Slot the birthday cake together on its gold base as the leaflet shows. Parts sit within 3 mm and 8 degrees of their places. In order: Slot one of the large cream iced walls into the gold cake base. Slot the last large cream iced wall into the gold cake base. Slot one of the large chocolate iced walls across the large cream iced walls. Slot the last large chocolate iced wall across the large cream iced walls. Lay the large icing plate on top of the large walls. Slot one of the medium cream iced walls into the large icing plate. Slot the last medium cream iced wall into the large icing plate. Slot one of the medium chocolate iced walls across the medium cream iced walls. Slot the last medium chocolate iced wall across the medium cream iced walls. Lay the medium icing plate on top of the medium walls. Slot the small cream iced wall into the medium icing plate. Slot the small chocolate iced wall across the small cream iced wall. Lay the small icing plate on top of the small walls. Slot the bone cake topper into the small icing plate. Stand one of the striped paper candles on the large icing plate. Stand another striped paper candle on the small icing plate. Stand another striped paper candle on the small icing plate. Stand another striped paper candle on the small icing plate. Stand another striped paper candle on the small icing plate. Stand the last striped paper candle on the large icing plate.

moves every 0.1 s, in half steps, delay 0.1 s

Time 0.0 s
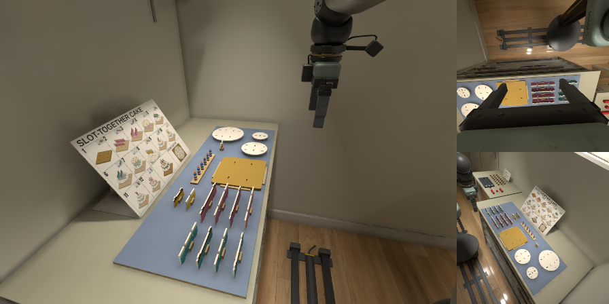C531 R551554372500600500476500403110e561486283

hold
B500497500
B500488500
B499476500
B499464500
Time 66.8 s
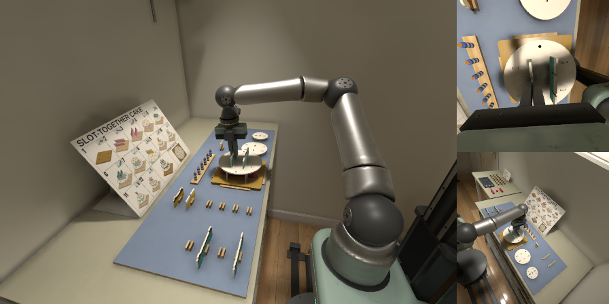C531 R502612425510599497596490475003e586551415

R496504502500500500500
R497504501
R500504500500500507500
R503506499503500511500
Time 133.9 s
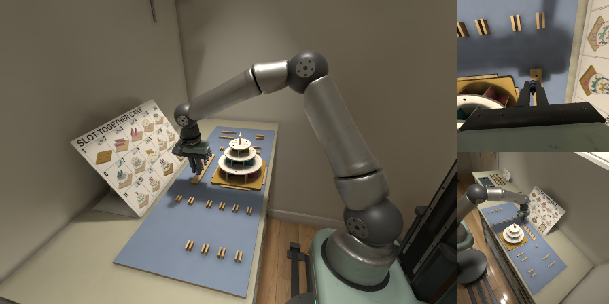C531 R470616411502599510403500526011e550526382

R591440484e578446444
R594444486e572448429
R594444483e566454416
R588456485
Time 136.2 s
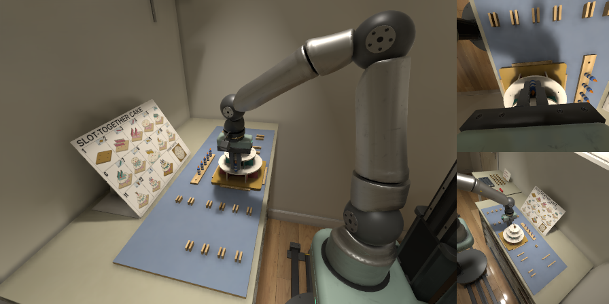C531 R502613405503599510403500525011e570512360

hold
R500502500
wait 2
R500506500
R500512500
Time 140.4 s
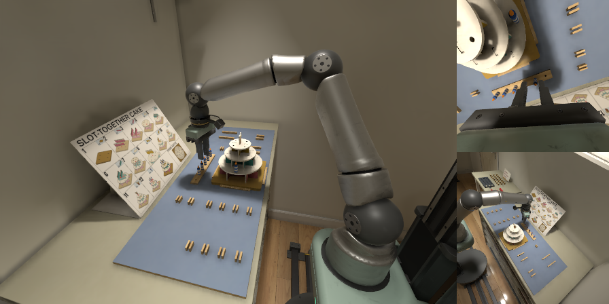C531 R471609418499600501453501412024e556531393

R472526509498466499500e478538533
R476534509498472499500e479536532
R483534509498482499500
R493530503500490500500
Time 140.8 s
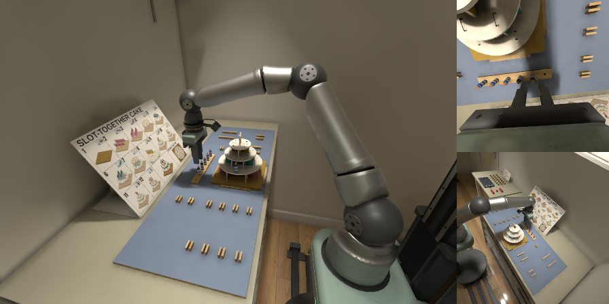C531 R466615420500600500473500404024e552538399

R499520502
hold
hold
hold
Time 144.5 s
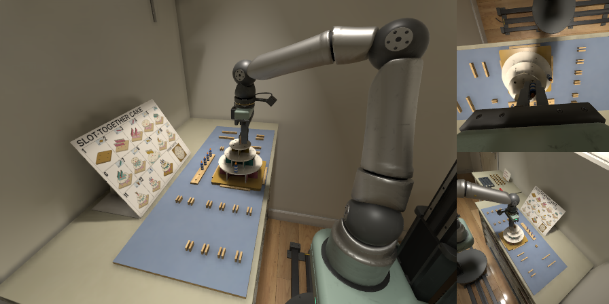C531 R511594417500600499475499403011e586515371

R500512500
hold
R500500500
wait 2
R500502500
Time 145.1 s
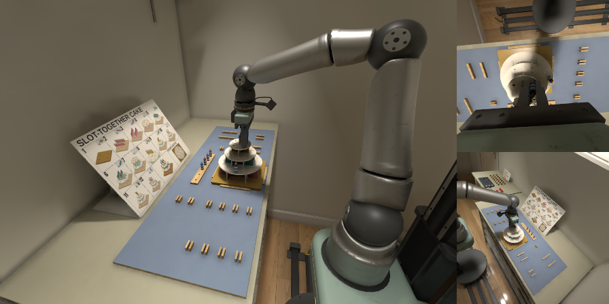C531 R511596417500600499475499403011e586515371

R500502500502498501500
R502504501
R502504501
R500504500
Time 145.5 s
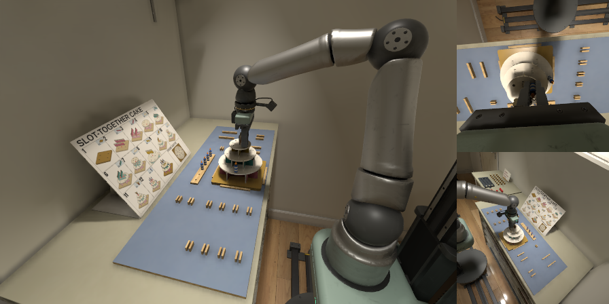C531 R511596417500600500475500403011e586515371

R498504499
hold
hold
R499508502
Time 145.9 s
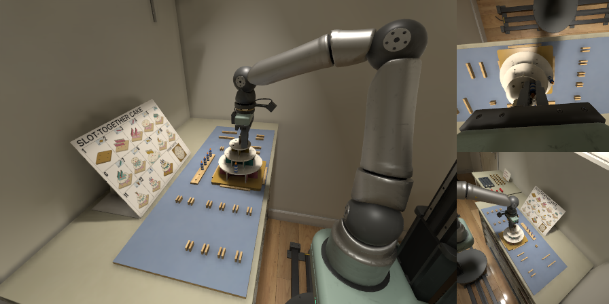C531 R511597417500600500475500403011e586515371

R499512502
R501512503
R502512501500502500500
R502512501
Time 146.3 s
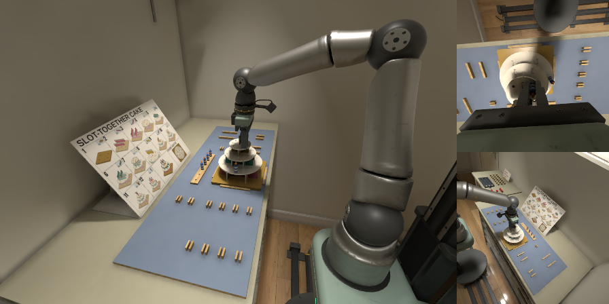C531 R511598417499600501475501403011e586515371

hold
R502506501
R502500501
R502500501
hold
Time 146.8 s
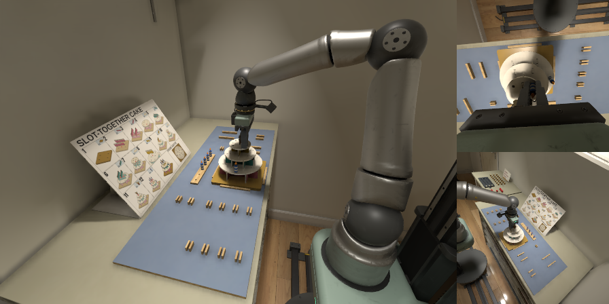C531 R511597417500600500475500403011e586515371

hold
R500500500498500499510
R500500500500500500503
R500488500e504500500
R500464500
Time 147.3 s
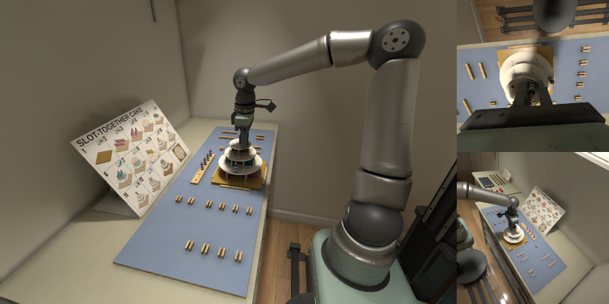C531 R511597417500600500475500403014e586515371

R499436502498500499506
R497410501
R480430507500500500504
R447492515
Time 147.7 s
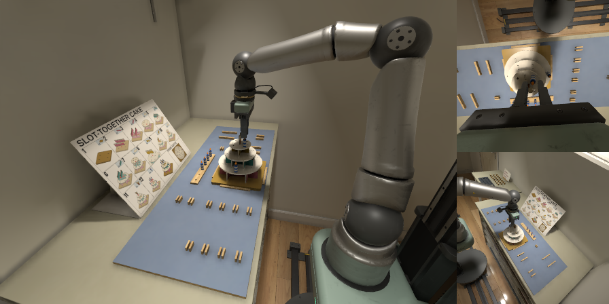C531 R510582418500600500475500403024e585514369

R421542523
R414562523e449546590
R415568522e443550585
R416570524e437552572
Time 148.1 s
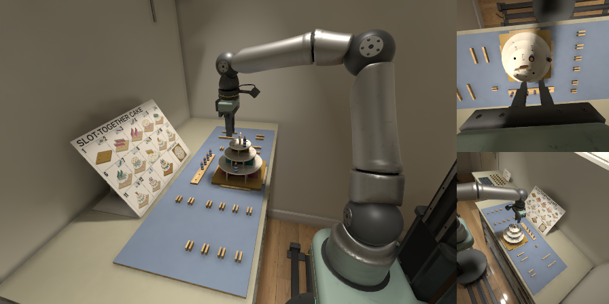C531 R493590422500600500475500403024e574524387

R414570523e429554560
R415570522e426558554
R425570521
R441568516
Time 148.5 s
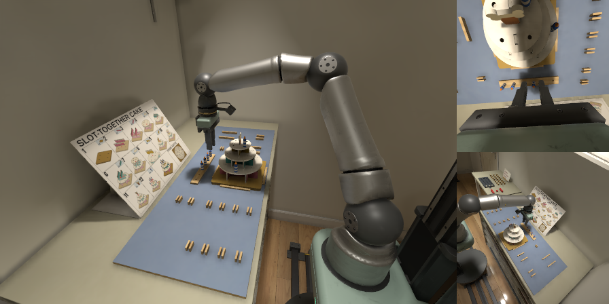C531 R477604427501600500475500403024e561533397

R461560511
R483542506
R496524502
R500510500
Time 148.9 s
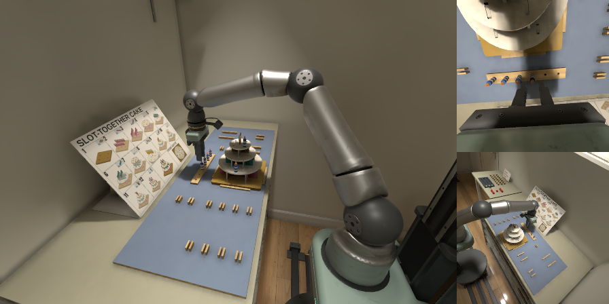C531 R468617429500600500475500403024e552541402

hold
hold
R502514501
R502532501
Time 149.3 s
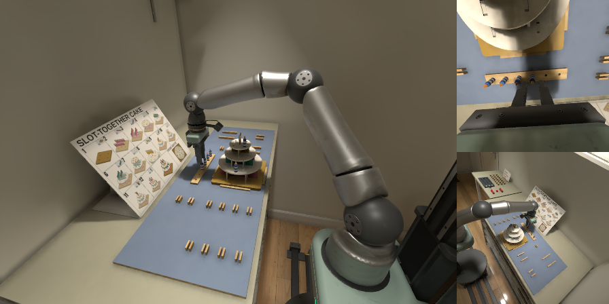C531 R468618429500600500475500403024e552542403

R502542501
R500542500e498516515
R501536498500502500500
R500526500
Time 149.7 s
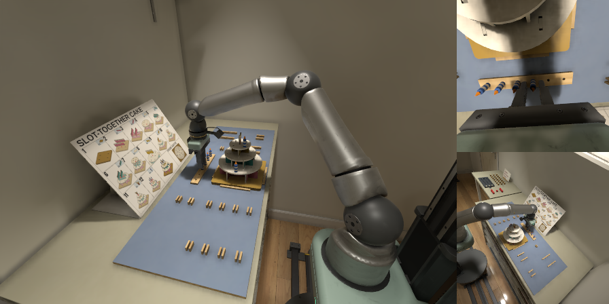C531 R468627429500600500474500403024e552545405

R500512500
R500504500
R500500500500500500484
hold
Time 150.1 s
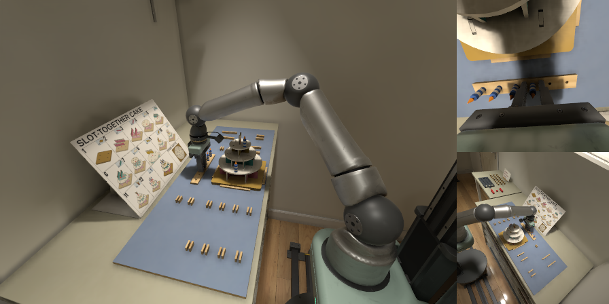C531 R468630429500600500474500404019e552545406

hold
hold
R500498500
R500480500500500500490
R504456500
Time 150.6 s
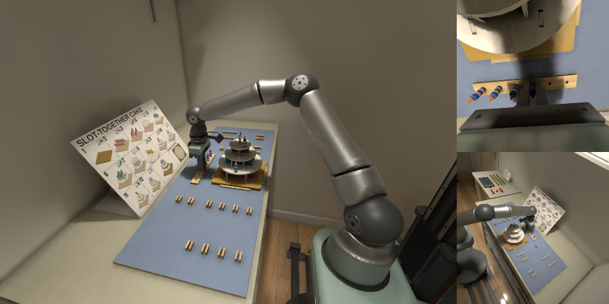C531 R468629429500600500474500404011e552544405

R524432498
R545418499e548458478
R559416498
R567422498
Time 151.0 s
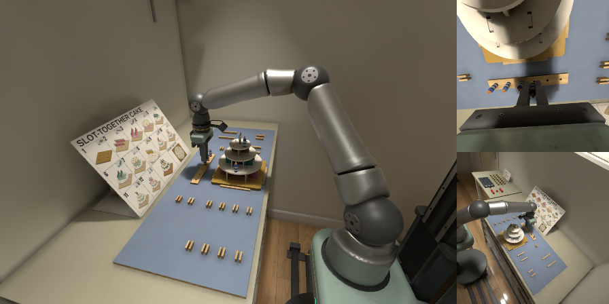C531 R475613429500600500474500404011e561535400

R570422495
R569422497
R569422497498498499500e555462458
R571424498e553466455
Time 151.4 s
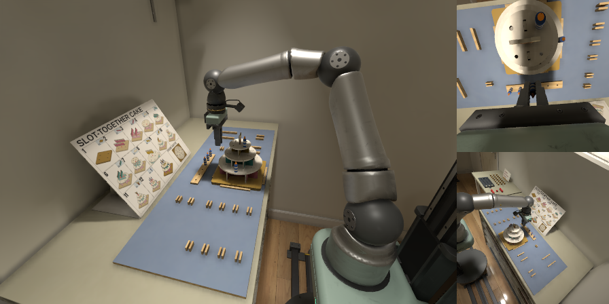C531 R490596428500600500474500403011e574525390

R575430498e551466446
R577444495e548468443
R572478496e540476452
R557512499e532484466
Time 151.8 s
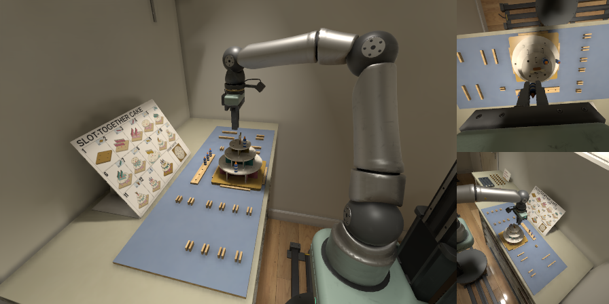C531 R505583428500600500474500403011e582519380

R531532500
R512538500
R502540501
R500538500
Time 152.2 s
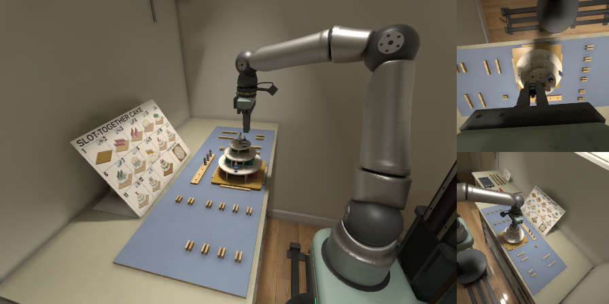C531 R513589427500600499474500403011e587518377

R498532499
R498524499
R500514500
hold
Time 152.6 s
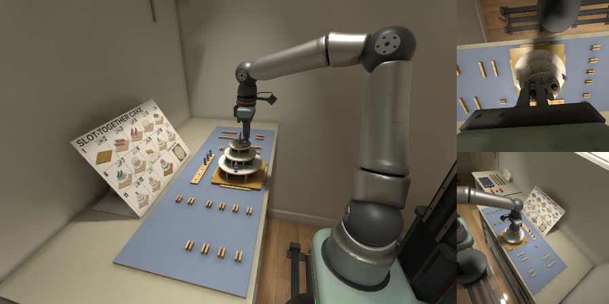C531 R513595427500600500474500403011e587518378

hold
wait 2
R502500501500498500500
R502504501
R500506500
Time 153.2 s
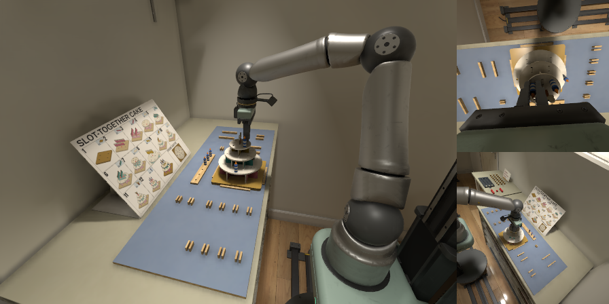C531 R514596427500600500475500403011e587518378

R500504500
R500504500
hold
hold
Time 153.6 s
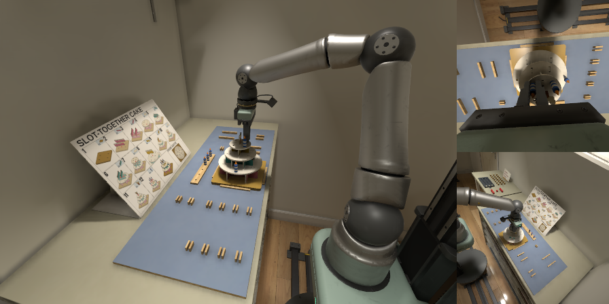C531 R514597427500600500475500403011e587518378

R500506500502500501500
R501512498
R501512498
R500512500
